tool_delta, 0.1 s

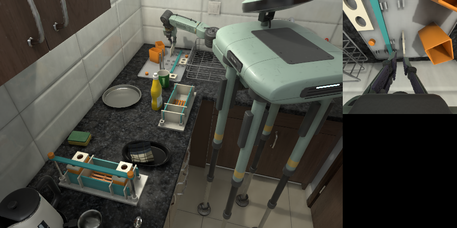R 10 790 1727, 16 89 42, -94 0 34, 16. Base. Camera 907, 0 65 76, 100 0 0

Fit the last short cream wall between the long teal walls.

R478514516494498490500 B500500500
